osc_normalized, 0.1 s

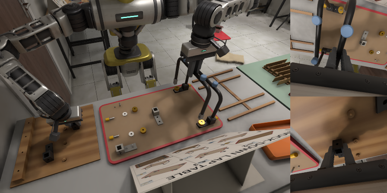R 364 -317 36, -29 2 -96, -6 -100 0, 24. L 396 175 217, 0 0 -100, 6 -100 0, 13. Base. Camera 813 -124 591, -67 17 -72, 27 96 -2

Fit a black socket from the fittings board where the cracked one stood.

[0.001, 0.000, 0.007, 0.000, 0.000, 0.000, 1.00, 0.000, 0.000, 0.000, 0.000, 0.000, 0.000, 1.00, 0.000, 0.000, 0.000]
